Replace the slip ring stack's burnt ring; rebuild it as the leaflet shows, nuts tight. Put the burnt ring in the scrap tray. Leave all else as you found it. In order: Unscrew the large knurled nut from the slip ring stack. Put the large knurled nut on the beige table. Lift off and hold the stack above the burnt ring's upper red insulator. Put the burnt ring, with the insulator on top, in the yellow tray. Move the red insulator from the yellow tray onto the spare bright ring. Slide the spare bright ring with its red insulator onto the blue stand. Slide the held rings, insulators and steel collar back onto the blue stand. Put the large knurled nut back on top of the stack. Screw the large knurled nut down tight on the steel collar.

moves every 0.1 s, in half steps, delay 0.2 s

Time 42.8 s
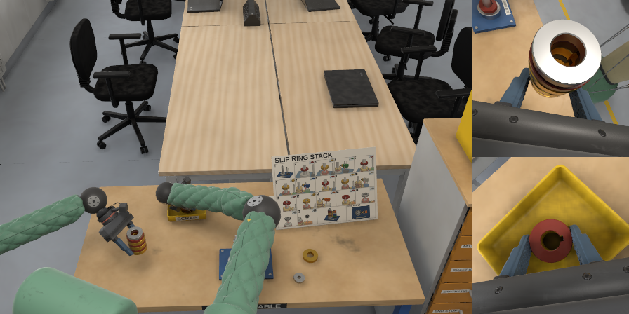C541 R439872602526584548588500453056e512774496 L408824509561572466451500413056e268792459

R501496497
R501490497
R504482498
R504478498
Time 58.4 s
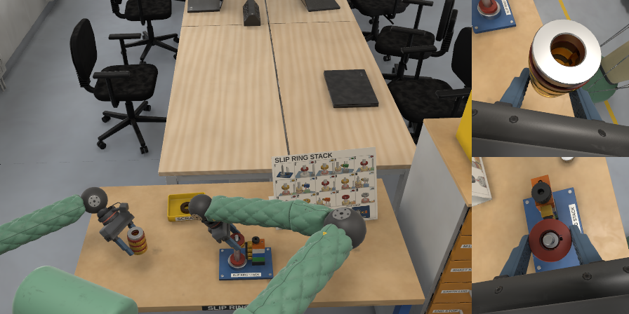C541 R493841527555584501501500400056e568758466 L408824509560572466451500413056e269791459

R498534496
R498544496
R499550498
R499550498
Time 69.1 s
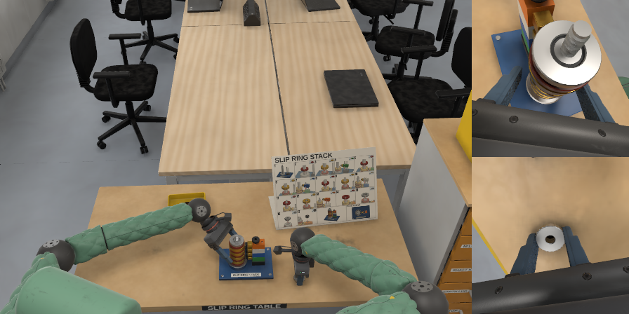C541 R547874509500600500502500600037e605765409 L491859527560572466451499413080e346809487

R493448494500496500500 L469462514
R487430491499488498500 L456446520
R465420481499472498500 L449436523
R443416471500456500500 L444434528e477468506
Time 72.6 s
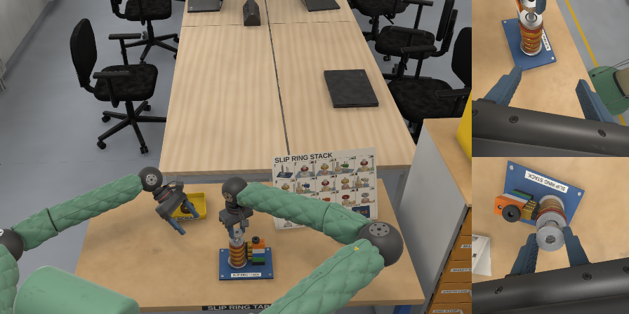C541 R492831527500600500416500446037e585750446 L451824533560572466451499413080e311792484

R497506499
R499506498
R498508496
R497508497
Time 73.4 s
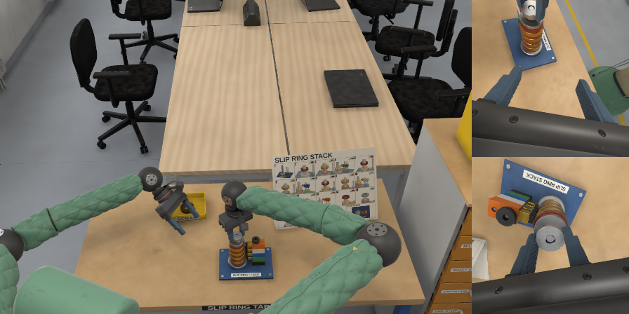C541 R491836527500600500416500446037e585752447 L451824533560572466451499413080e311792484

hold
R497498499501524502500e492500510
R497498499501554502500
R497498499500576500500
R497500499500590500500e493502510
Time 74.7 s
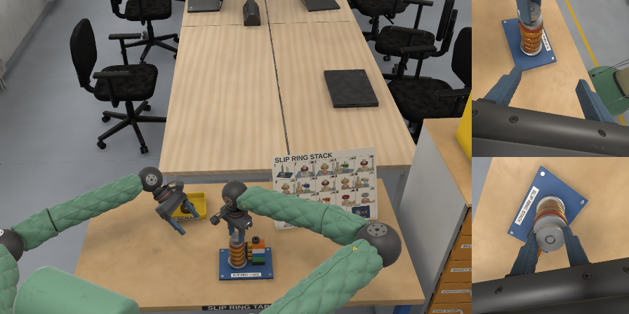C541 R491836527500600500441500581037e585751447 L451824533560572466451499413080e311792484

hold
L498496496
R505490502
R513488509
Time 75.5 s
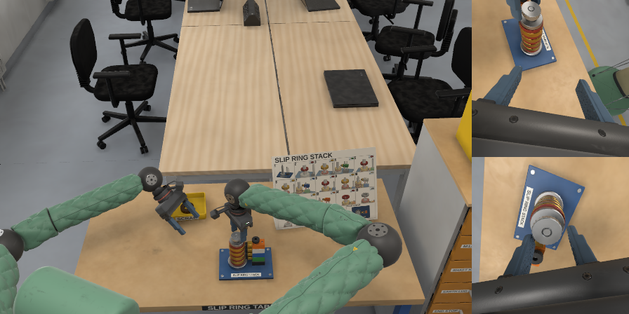C541 R494835531500600500446500584049e585752446 L451824533560572466451499413080e311792484

R498496496
hold
hold
hold
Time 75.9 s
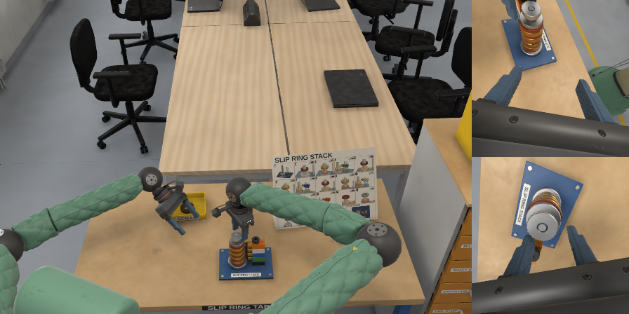C541 R495835531500600500446500584049e585752446 L451824533560572466451499413080e311792484

hold
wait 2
R474498487
R453498480
R448496482e472498535
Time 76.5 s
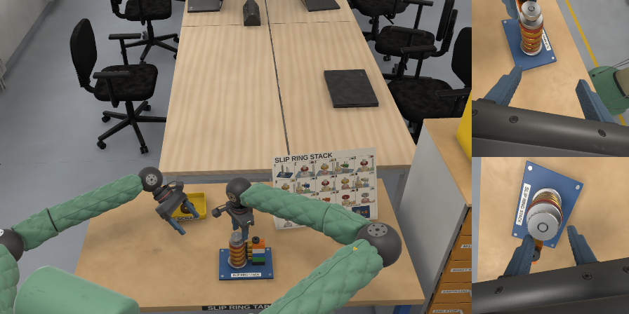C541 R494835531500600500446500584049e585752447 L451824533560572466451499413080e311792484

R449496495e472496535
R452496515503500501500e467500539
R462496537e463504543
R487496548e471502533
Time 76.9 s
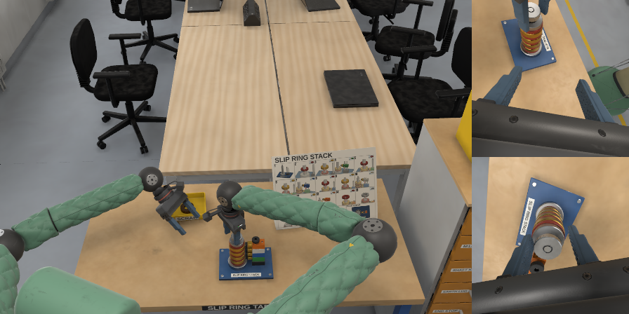C541 R485836527500600499446501584050e580751453 L452824532560572466451500413080e311792484

R508498542
R528498531
R540498521
R543496507
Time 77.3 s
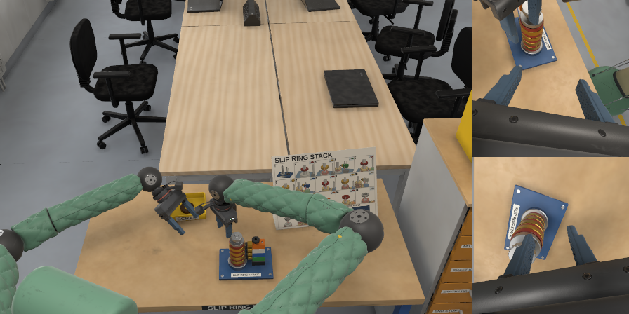C541 R483836538500600499446500584048e577750456 L451824533561572466451499413080e311792484

R544496491
R537498470
R525498453
R498498448
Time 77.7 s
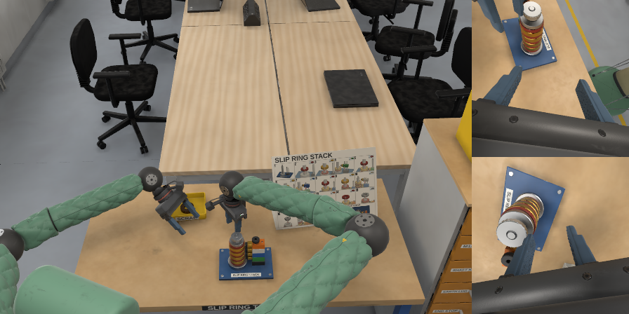C541 R493836538500600501446499584047e582752451 L452824533560572466451499413080e311792484

R470498450
R451498461e483498521
R446496478
R452498496
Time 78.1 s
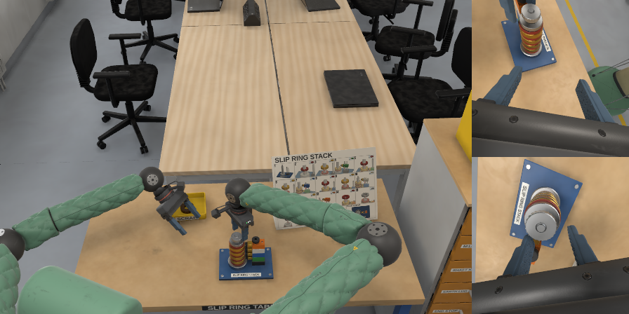C541 R492836529501600501445500583049e583751448 L452824532560572466451500413080e310792484

R453496517
R469496538
R486496546
R508496538
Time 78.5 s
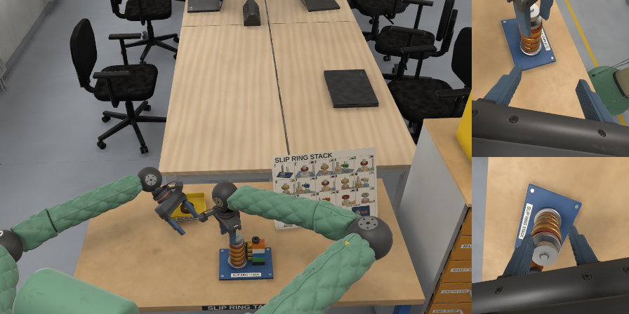C541 R481836531500600499446501584049e578751455 L451824533561572466451499413080e311792484

R529498531
R542498520
R546498510e505506496
R542498492e510500489
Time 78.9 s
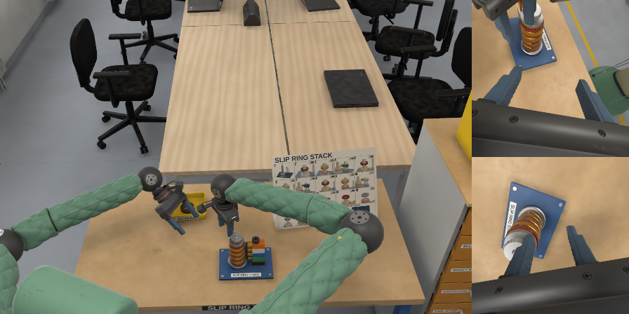C541 R484836538499600500446500584048e578752455 L451824533561572466451499413080e311792484

R537498470
R521498449
R498498444
R474498453
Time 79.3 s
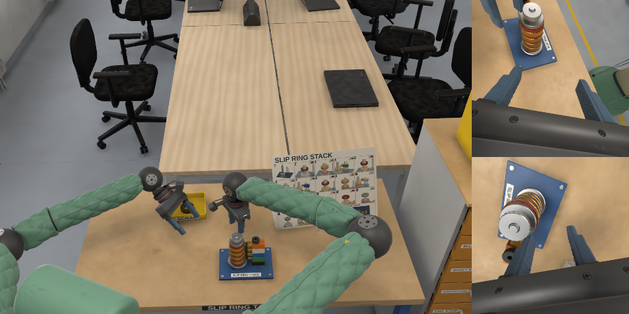C541 R494836537500600501445499584048e583751449 L452824533560572466451499413080e311792484

R456498465
R447498480
R449498495
R454498515
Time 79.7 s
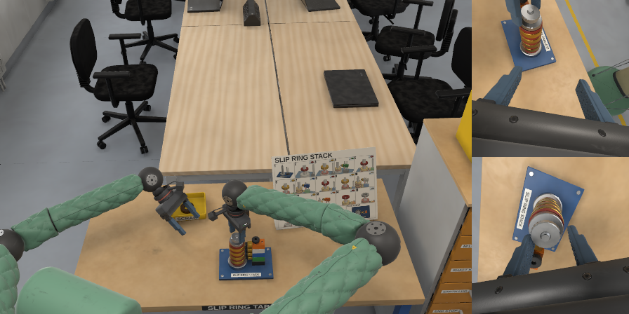C541 R488836527501600500445501584051e583752450 L451824532561572466451500413080e310792484

R466498537
R489498544e469502534
R509498540e480502523
R530498532e490504511
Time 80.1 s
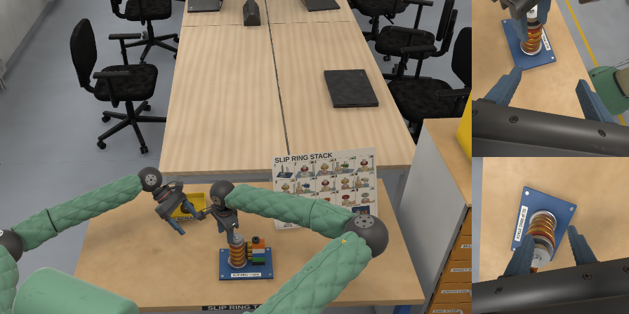C541 R480837533500600499446501584048e577751456 L451824533561572466451499413080e311792484

R543498522
R545496506
R542496490
R534498469
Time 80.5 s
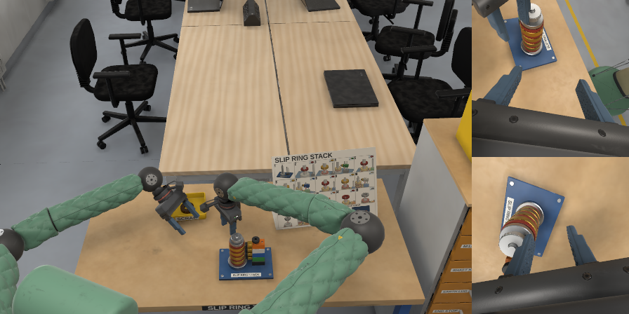C541 R487837540499600500446499584047e579751454 L452824533560572466451499413080e311792484

R520498453
R496498447
R473498451
R454498462
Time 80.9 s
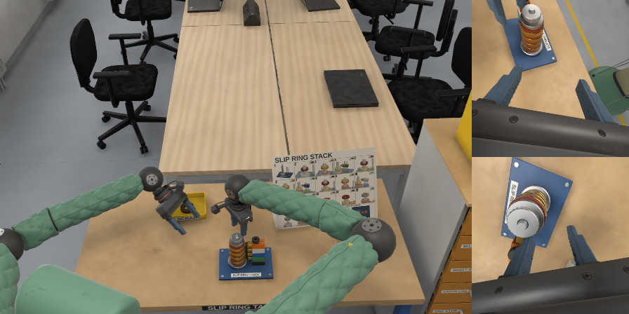C541 R495837535500600501445499584049e584752448 L452824533560572466451499413080e311792484

R452498476e480498524
R468498488
R486496498
R496496502
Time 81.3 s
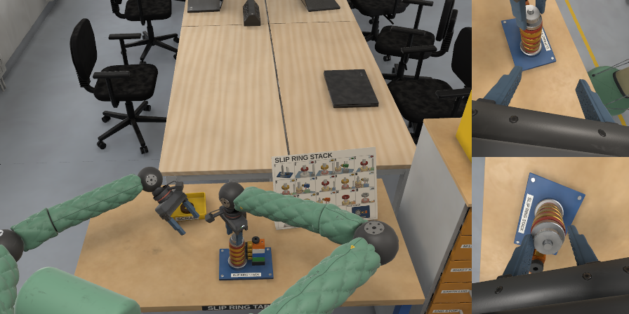C541 R487837527501600500445501584050e582751450 L451824532561572466451500413080e311792484

hold
hold
R506498499
R514498498
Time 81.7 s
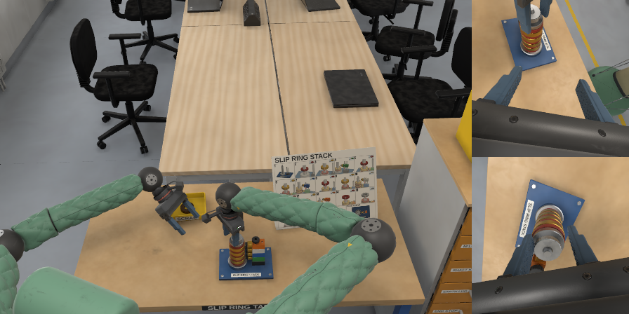C541 R487837527500600499446501584049e582751450 L452824533560572466451499413080e311792484

R520498500
R518498501
R511496499
hold
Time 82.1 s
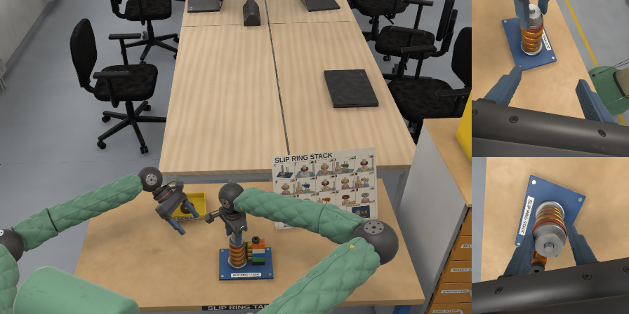C541 R490838527500600500446500584049e584752447 L451824533560572466451499413080e311792484

hold
R497498499500500500460
R499498498500500500460
R499496498500500500460
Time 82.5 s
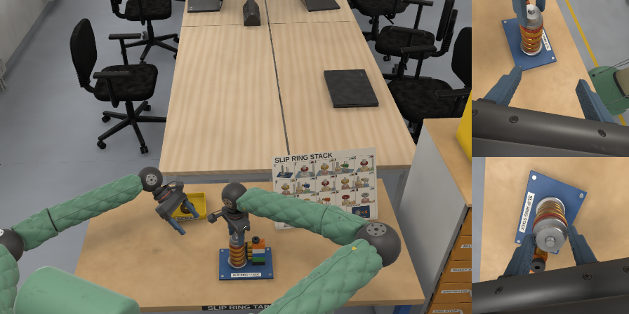C541 R491837527500600500446500584049e585752447 L451824533560572466451499413080e311792484

R497496499500500500461
R497496499500504500500
R497496499500528500500
R497496499500558500500
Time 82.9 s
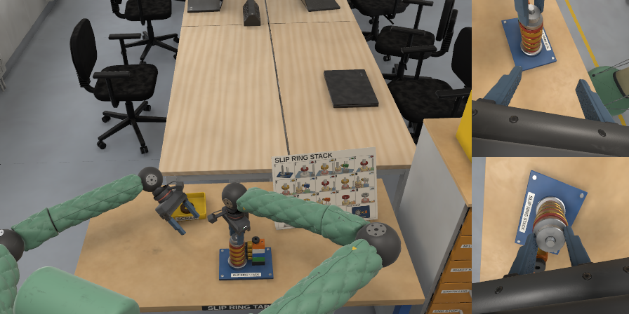C541 R491838527500600500447500585039e585752447 L452824533560572466451499413080e311792484

R497496499500580500500e489500514
R497496499500594500500
R497496499499590498500
R498496496499582498500
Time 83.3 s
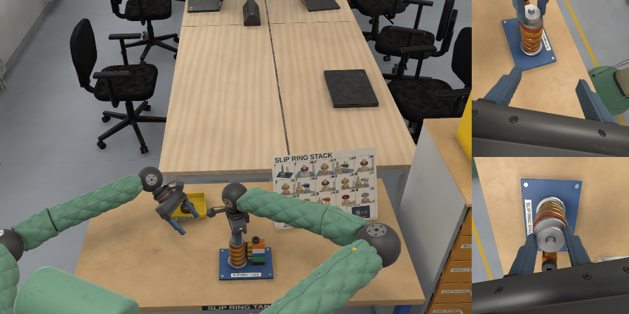C541 R491838527500600500501500600039e585752447 L452824533560572466451499413080e311792484

R497496497500568500500e493502510
R498496496500552500500
R498496496500546500500
R497496497500546500500
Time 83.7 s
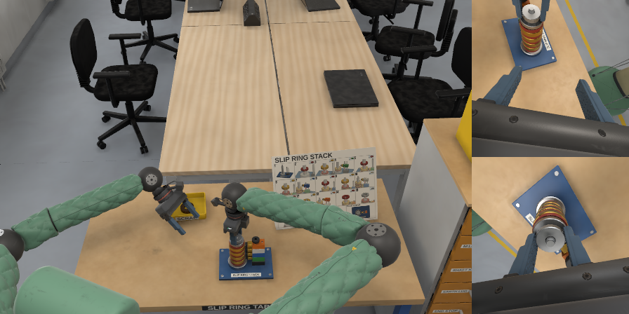C541 R491838527500600500547500588039e585752447 L452824533560572466451499413080e311792484

R497496497500546500500e489498514
R497496497500544500500
R497496497500544500500
R498496496500546500500
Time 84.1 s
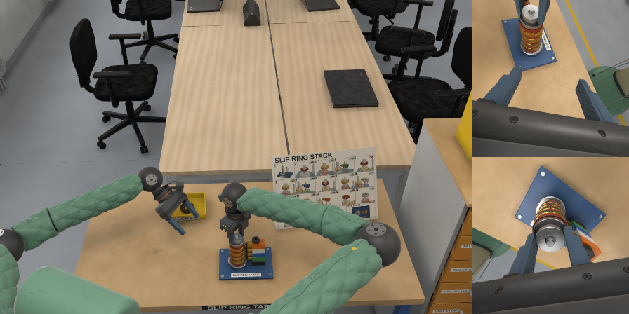C541 R491838528500600500577500564039e585752447 L452824533560572466451499413080e311792484

R496496495500546500500
R496496495500544500500
R496496495500544500500
R496496495500546500500e489498514
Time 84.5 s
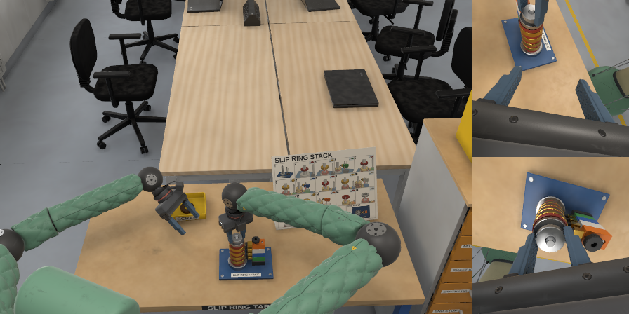C541 R491838528500600500594500534039e585752447 L452824533560572466451499413080e311792484

R496496495500546500500
R496496495500544500500
R496496495500544500500
R496496495500544500500
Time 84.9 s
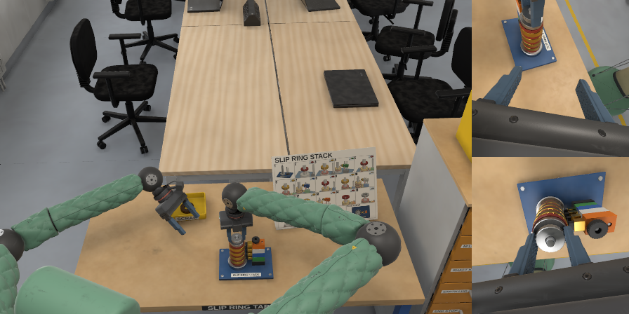C541 R491838528500600500600500499039e585752447 L451824533560572466451499413080e311792484

R496496495500544500500
R496496495500544500500
R496496495500546500500e489498514
R496496495500546500500
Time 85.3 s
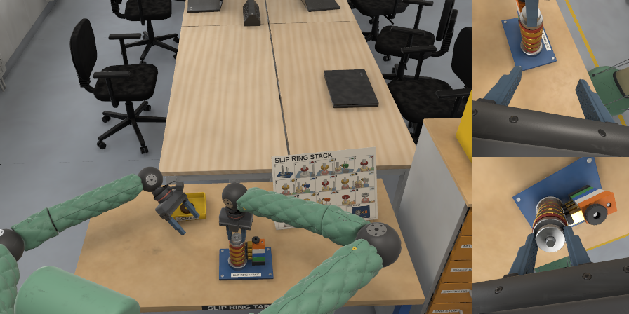C541 R492838528500600500595500470039e585752447 L452824533560572466451499413080e311792484

R494496496500544500500
R494494496498544501500
R494494496498546501500
R494494496500546500500
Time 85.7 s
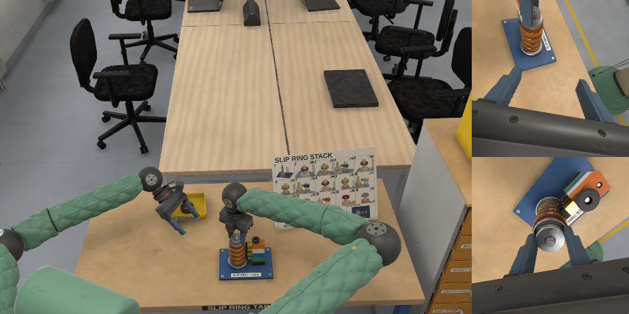C541 R492838528500600500576500436039e585752447 L452824533560572466451499413080e311792484

R494494496500546500500
R494494496500544500500e489498514
R497496499500534500500
R497496499500522500500
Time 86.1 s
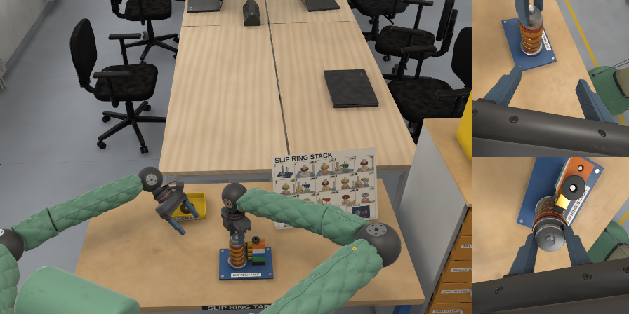C541 R491838527500600500554500416039e585752447 L451824533560572466451499413080e311792484

R497496499500514500500
R497496499500512500500
R499496498500514500500
R499496498500518500500
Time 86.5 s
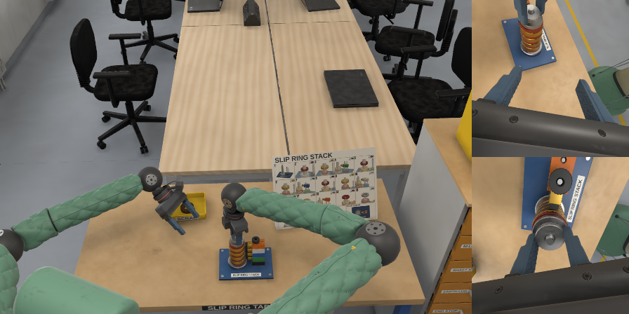C541 R491838527500600500538500407037e584752447 L451824533560572466451499413080e311792484

R499496498500530500500
R497496499500538500500
R497496499500534500500
R499496498500524500500
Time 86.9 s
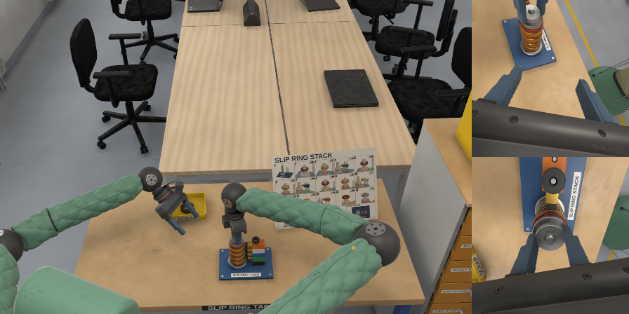C541 R491838527500600500522500402037e585752447 L451824533560572466451499413080e311792484

R499496498500496500500
hold
hold
hold
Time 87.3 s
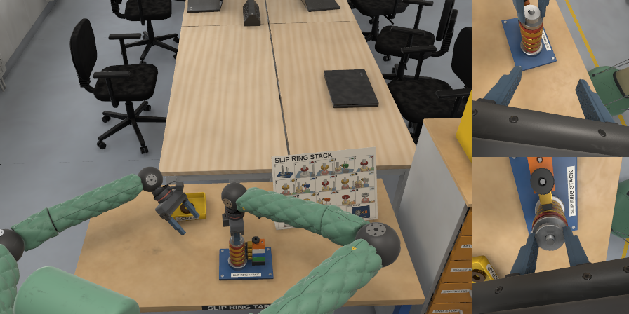C541 R491838527500600500514500401037e585753447 L451824533560572466451499413080e311792484

hold
R499496498500498500515
R499494498502498499512
R499488498
R498476496
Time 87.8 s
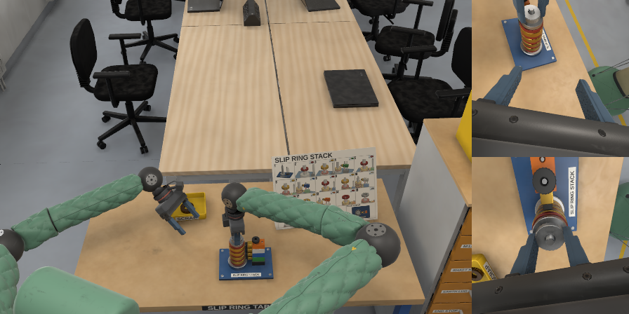C541 R491838527500600500514500401047e585753447 L451824533560572466451499413080e311792484

R498464496500496500500
R504456498500492500500
R515466500500480500500
R528482498500468500500e504496494
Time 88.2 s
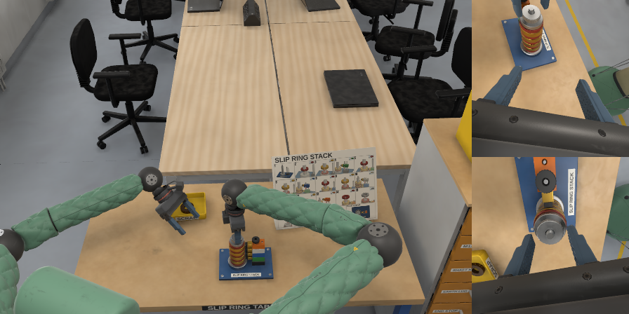C541 R492830527500600500520500402049e586751445 L451824533560572466451499413080e311792484

R539492498500458500500
R546496499500450500500
R546500499499448498500
R541500499500450500491
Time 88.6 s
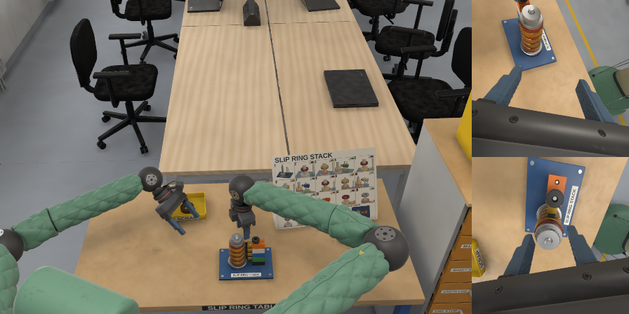C541 R500829527500600500547500412049e589750440 L452824533560572466451499413080e311792484

R530512499500462500500
R522528499502474499500
R510536498502488499500e492510512
R501538497
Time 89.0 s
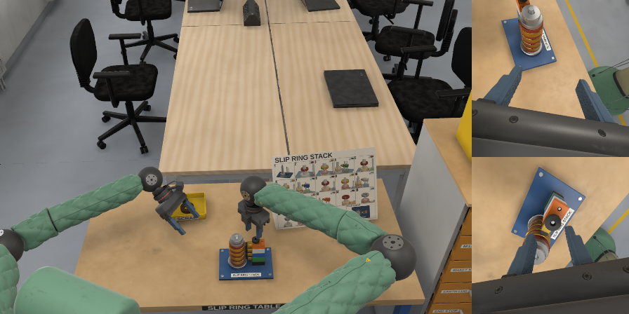C541 R508834528500600500572500430040e592753436 L451824533560572466451499413080e311792484

R497528499500500500500
R498518496500500500461
R498506496
hold
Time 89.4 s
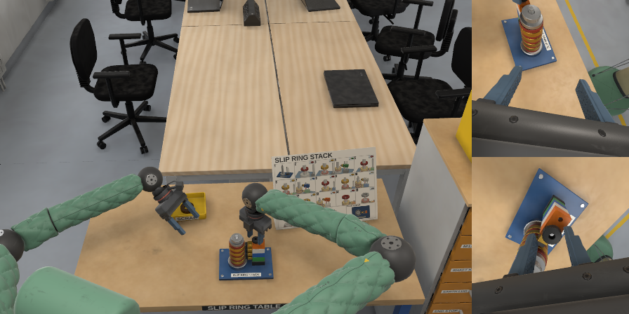C541 R509840527500600500572500431024e592754437 L452824533560572466451499413080e311792484

hold
hold
hold
R496502500500510500500
R496502500500518500500
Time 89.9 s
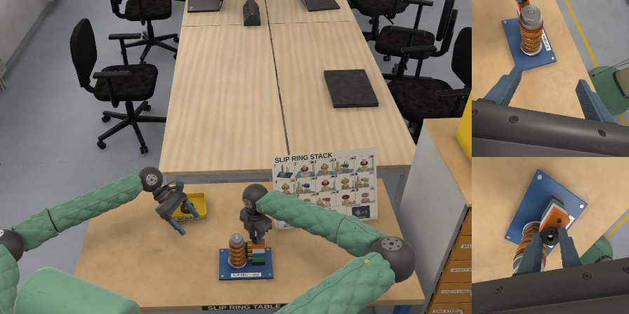C541 R508840527500600500572500431024e592754437 L452824533560572466451499413080e311792484

R496502500500522500500
R496502500500522500500
R496502500500518500500
R496502500500512500500
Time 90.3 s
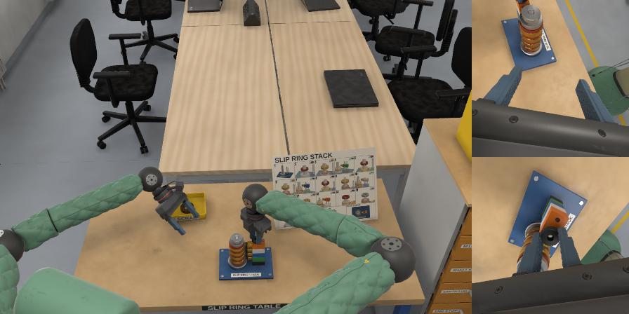C541 R508840527500600500561499421024e592755437 L452824533560572466451499413080e311792484

R496502500502510499500
R496502500502510499500
R496502500501510502500
R496502500501510502500
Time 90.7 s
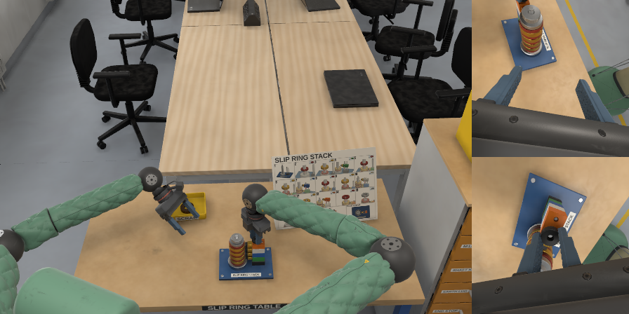C541 R508840527501600500555499417024e592755437 L451824533560572466451499413080e311792484

R499496498500498500500
hold
hold
hold
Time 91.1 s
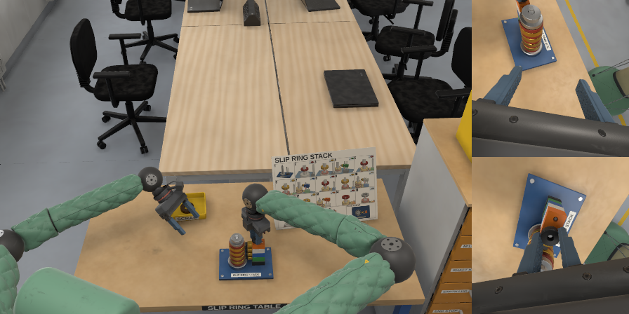C541 R508840527500600499555499416024e592755437 L451824533560572466451499413080e311792484

hold
R497496499502500499524
hold
R497486499
R498472496
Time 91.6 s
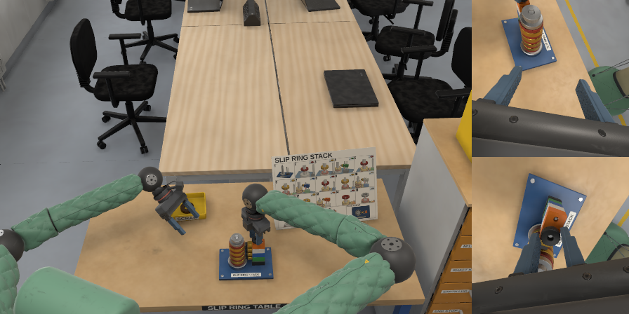C541 R508840528501600500555500416048e592755437 L451824533560572466451499413080e311792484

R498454495
R497440493500500500529
R497430479
R500434461e508484483
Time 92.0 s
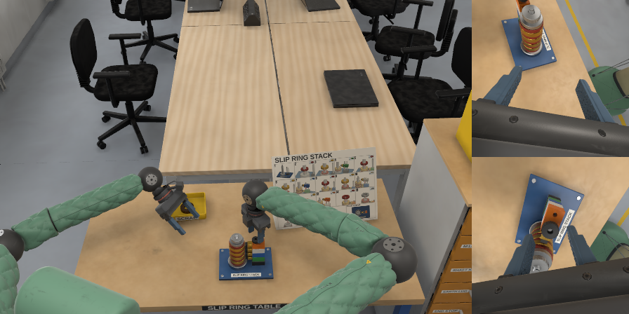C541 R508829527501600500555500416077e593753435 L451824533560572466451499413080e311792484

R502446433e522490461
R502458409e526498451
R504464397e529504443
R503466395e531510438
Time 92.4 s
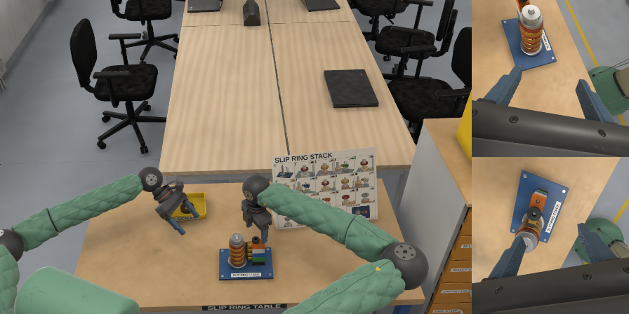C541 R509819514501600501555500416077e598750425 L452824533561572466451499413080e311792484

R502472409e522506448
R501476425
R499484450
R499490470
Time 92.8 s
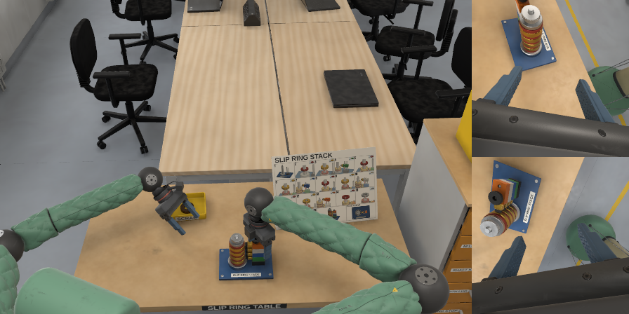C541 R510813494501600501555500416077e604752410 L451824532560572466451499413080e311793484

R500494485
hold
R497496497
hold
